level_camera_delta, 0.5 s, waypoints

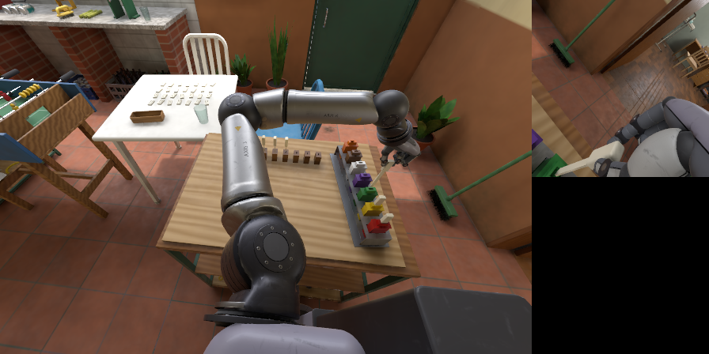R 335 400 358, 0 100 2, 100 0 0, 6, tips 14 26 104, 14 51 106, 5 38 53, -8 36 47. Base. Head -85 52. Camera 1419, 0 79 61, 100 0 0

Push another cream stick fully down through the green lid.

R498537499501502498494t502516494i502484494m500500500r500500500
